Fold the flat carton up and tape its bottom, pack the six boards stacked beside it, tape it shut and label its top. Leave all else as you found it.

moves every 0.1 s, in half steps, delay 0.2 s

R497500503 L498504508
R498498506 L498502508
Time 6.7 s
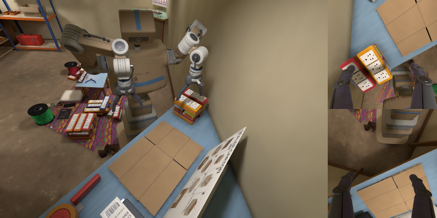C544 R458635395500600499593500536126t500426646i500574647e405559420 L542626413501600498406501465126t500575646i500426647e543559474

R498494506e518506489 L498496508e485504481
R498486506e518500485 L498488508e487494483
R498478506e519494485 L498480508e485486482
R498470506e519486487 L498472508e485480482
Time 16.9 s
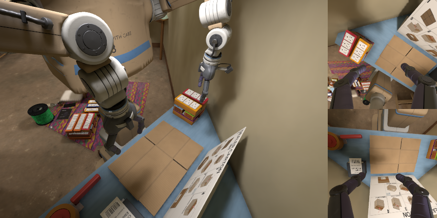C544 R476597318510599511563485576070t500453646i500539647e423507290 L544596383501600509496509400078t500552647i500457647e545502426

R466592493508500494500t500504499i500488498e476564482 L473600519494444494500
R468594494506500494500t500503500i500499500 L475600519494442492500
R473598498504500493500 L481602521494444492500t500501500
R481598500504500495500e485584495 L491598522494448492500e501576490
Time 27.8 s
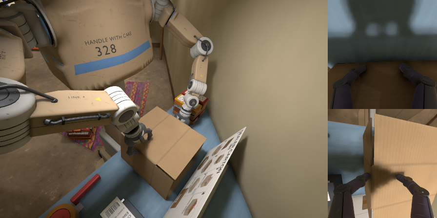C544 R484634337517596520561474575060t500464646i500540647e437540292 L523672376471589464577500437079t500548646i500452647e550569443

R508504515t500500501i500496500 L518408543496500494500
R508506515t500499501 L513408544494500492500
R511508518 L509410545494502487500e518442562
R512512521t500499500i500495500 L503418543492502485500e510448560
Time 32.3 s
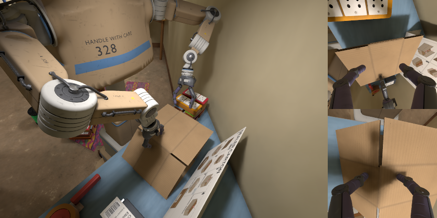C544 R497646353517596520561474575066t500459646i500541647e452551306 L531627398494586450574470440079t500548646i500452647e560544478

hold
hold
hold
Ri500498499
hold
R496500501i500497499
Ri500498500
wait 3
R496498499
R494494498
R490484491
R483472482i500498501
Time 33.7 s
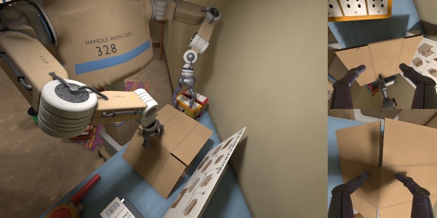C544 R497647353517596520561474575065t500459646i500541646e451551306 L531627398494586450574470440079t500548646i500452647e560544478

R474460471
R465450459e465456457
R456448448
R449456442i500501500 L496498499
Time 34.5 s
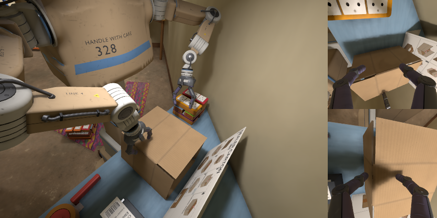C544 R482631335517596520561473575064t500459646i500539647e436539291 L531628397496586449574468440079t500548646i500452647e560544478

R450490440499468502500e451478482 L495510484496500494500
R453494445499454502500e466478487 L495510490496500494500
R460496449500446500500e478480491 L494508492494500494500
R462498454500446500500 L496506492496500494500
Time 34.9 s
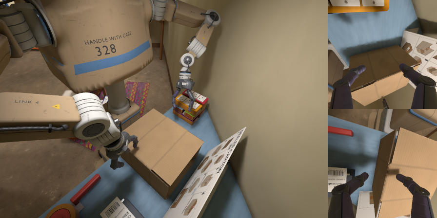C544 R471628321513596524546473585065t500459646i500541646e421534284 L530630394499585447572464441079t500548646i500452647e560548475

R470498463500454500500 L497504495497500495500
R480498477500468500500 L497502497497500497500
R487498488497482501500
R494498498497492501500 L497498501
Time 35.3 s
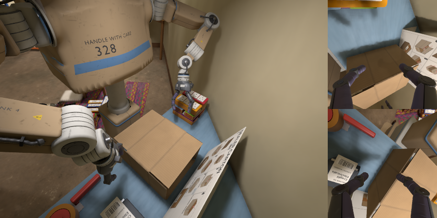C544 R463628312504596527512473595065t500459646i500541646e416531283 L529632392502583445571460442079t500548646i500452647e559551474

R497496501
hold
hold
hold
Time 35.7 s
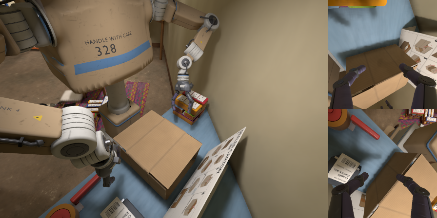C544 R462628311501596526506473596065t500459646i500541646e416530283 L529632392502583444571459442079t500548646i500452647e559551474

hold
R499498502 L499498502
hold
R499498504
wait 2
R499500502497494495500t500495500i500504500 L497502501499500497500t500503500i500498500
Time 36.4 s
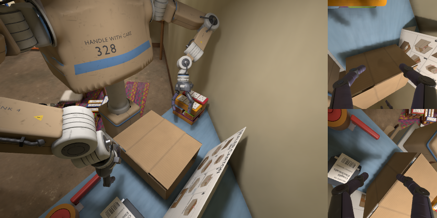C544 R462628311501596526507474596065t500459646i500541646e417530283 L529632392502583444571459442079t500548646i500452647e559551474

R499502504494486487500 L496508499497500497500
R500506506490476480500i500504500 L496514494494500494500
R502510507486466472500 L496520492492500491500
R502514507481458467500 L494524492490500491500
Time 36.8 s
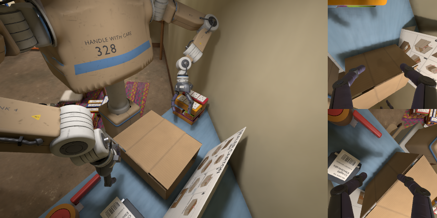C544 R463629311506597523497477597072t500455646i500544646e416530283 L529633391504582443570457443083t500550646i500451647e558552475

R502518507478456464500 L495528490489500488500
R502524507476456463500e453538497 L493530489488502486500
R502530507474454462500 L494530487487502483500
R504538508473456460500 L494530487483500482500
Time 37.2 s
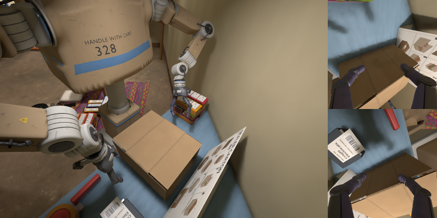C544 R464633313524596514463496593074t500454646i500545646e409533282 L529640389510577437566448446084t500551646i500451647e555560476

R504542508471458459500e436568511 L494530487481500479500
R504544508469460461500 L494530486480498477500
R504544506467464460500 L492530485478498476500
R508542507463472457500 L492530485479500474500
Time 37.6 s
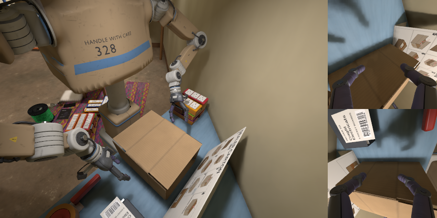C544 R466642314547588506438528574074t500454646i500545646e397545282 L528647385519568429557433452084t500551646i500451647e549572476

R511540506461482452500e466592540 L495528484479500474500
R513536506459490451500e481606553 L495524482477500474500
R517532507459498451500 L493522481477500474500
R523528514463500452500 L492520480480498477500
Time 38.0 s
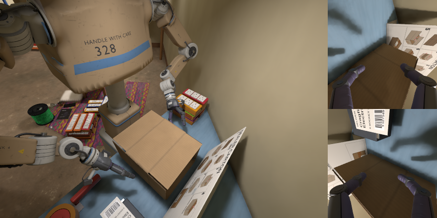C544 R469651314572570496441564549074t500454646i500545646e388562288 L527653381530551420544418464084t500551646i500451647e538586472

R528522517467500458500 L492514480483498482500
R533514523474502469500 L493510483487500488500
R534508526482502477500 L492506485494500492500
R526504523490500486500 L491502489497500495500
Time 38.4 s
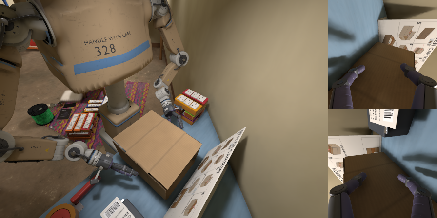C544 R474657316589541482465589528074t500454646i500545646e390583302 L526657376537534414530407476084t500551646i500450647e526596466

R519500519496500492500 L490498491
R511492512500500500500 L492492493501498503500
R506484508504500506500 L495482496506498508500e525488495
R504466506514500515500 L499464497513500517500
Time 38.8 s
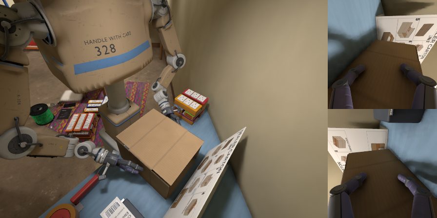C544 R480657320592532479473593523075t500454646i500545646e395592312 L524657374539531413527406478084t500551646i500450647e522598463

R505446504525500527500t500501500 L499446497522502528500
R507430504534498538500t500501501e498400409 L499432496529502541500
R508424507539496542500e503382411 L497424495533502546500e604402504
R507434511534496538500t500500501e509392432 L497432497531502541500t500500501e592400496
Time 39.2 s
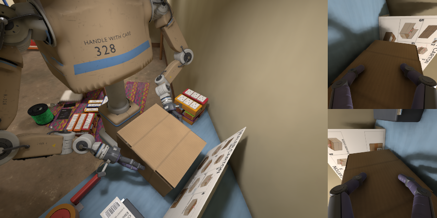C544 R480650320585549483459584535075t500454646i500546646e393584302 L525650374533549419541415466085t500551646i500449646e532592465

R505450512530498531500e520412452 L494448498525502533500i500502501e566416490
R505460512527498527500i500499501 L492460498520502529500i500503501e547432479
R507462511528496530500 L494464498523502533500t500499500
R510468509533496536500i500498501 L499468497530502539500
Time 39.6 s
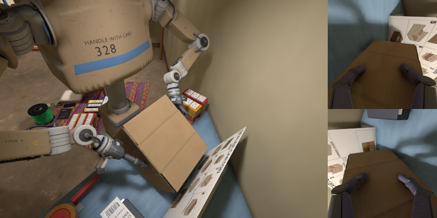C544 R481639320569572497439560551075t500455647i500546646e395562287 L525639374516572433561439450085t500551646i500449646e550573465

R510476507537498543500 L503474497536500545500t500498500i500505500
R510486507539498548500t500500499i500498500 L503486497539500548500t500494500i500510500
R509496505542498551500t500504499i500493499 L503496499542500551500t500492500i500513500
R509508505542500551500t500507499i500489499 L500510500542500551500t500492500
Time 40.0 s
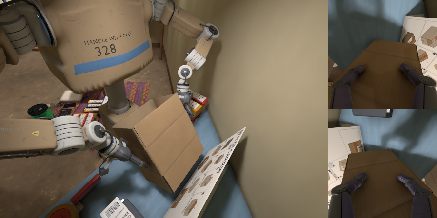C544 R481635320546587517426528561074t500454647i500545647e405548283 L526634374493587451574472439085t500551646i500449647e557559456

R507518504539500548500i500491499 L501520498539500548500t500496500i500505500
R505524504535500541500t500504500i500496500 L501524498533500540500t500501500i500499500
R503524505527500534500t500500501i500501500 L498524499527500534500i500497500
R499516504517500520500t500499500i500503500 L498516499515500519500t500503500i500496500
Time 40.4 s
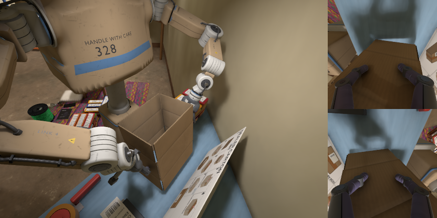C544 R482638321513589544424480562062t500459646i500538646e423545286 L526639375460589479576519438070t500545646i500458647e556555443

R497508503508500509500t500498500i500504500 L499506504508498509500t500503500i500495500
R490502499t500498500i500505501 L501500511t500503500i500495500
R486498491498500499500t500498500 L506498514499500497500t500502500i500496500
R487496489t500497500i500505500 L510498516t500503500i500495500
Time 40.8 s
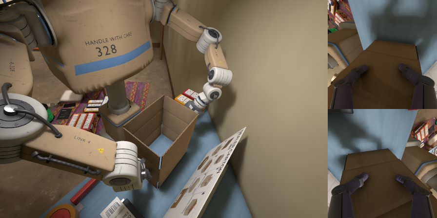C544 R482642321502584554428464559065t500458646i500540646e435549292 L526642375448585488573536442075t500547646i500455647e552556432

R492496493i500503500 L506496513
R495496496 L503496509
Li500499500
hold
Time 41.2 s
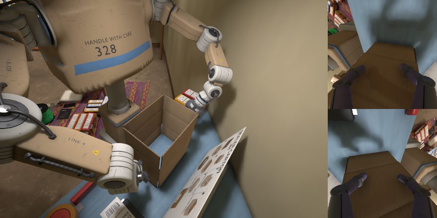C544 R480642319502585553427465559072t500455646i500544647e433548291 L528642378449585487573534441082t500550646i500451647e553556434

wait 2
R497496503499500497500t500501500i500499500 L497496501498500499500t500499500i500501500
R495492503497500497500t500512500i500488500 L499492504497500497500t500488500i500512500
R496484501495500496500 L498484506497500495500
R496472501492500493500t500512500i500488500 L500474506495502490500i500512500
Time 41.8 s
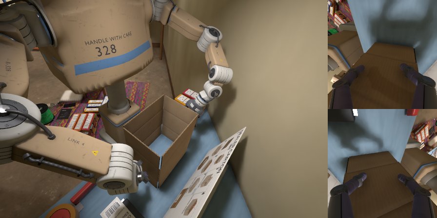C544 R480642318503585553427466559073t500455646i500545647e433548291 L528642378450585486573534441083t500550646i500450647e553556435

R492462499488498490500t500512500i500488500 L500464506494502486500t500496500i500512500
R490456499485498489500t500512500i500488500 L501456509493502483500t500490500i500512500
R490454499485498489500t500505500i500495500 L501452509491502482500t500489500i500512500
R494452500485498489500t500507498i500488497e475464488 L499452508492500485500t500489500i500505500
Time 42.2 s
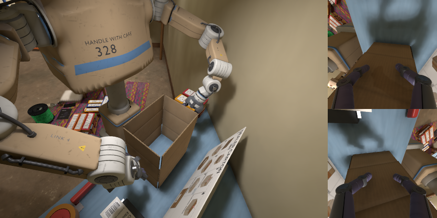C544 R479637318507588547425473561046t500469646i500531647e427544287 L529637378456588484575527439059t500539646i500463647e556554440

R496450501486500491500t500504500i500495500e482464490 L500452506494500486500i500504500
R497450501487500494500t500509497i500487496e487468494 L499450504496502486500t500497499i500505499
R499448504489498494500t500501501i500500501e490468497 L497450501497502489500t500494498i500512497e506466496
R500448506489498494500t500506498i500491497 L496448499497502489500t500499500i500501500
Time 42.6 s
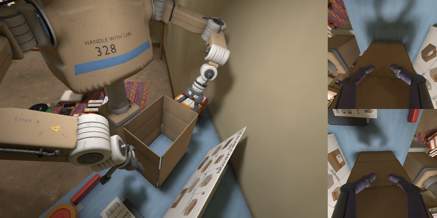C544 R478628317514592538423486562028t500477645i500522646e420537284 L529628379466592479577515438038t500527646i500473647e559548446

R499448504489500494500t500497502i500504502 L494448500497500489500
R502452507491500495500 L492452498497500491500t500503501
R503456511492500498500i500506502 L491456495499500491500e499464489
R508466515494500498500 L488466490500502494500t500501500e497460478
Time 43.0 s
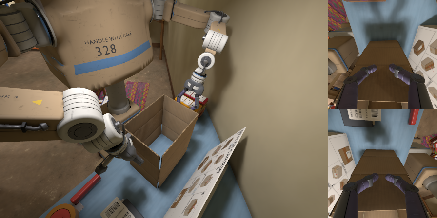C544 R478616317518594528423496563014t500483644i500514644e417530283 L529616379476594477578504437030t500524646i500478646e560541446

R513476519496498499500 L483476486499502496500e496470473
R514486521 L482486484
R514492523 L483492482
R511496518 L487496488
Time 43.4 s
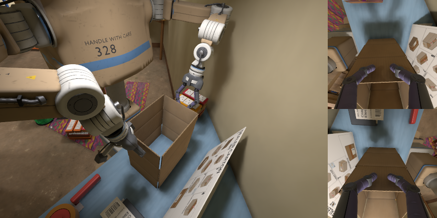C544 R480609320520595524422500563023t500480646i500520646e418526284 L527609377481595476577500436033t500526646i500476647e560534442

R506498513 L492496493500500500500
R502498507498500499500 L494496498
hold
R499496504500500500500 Li500499500
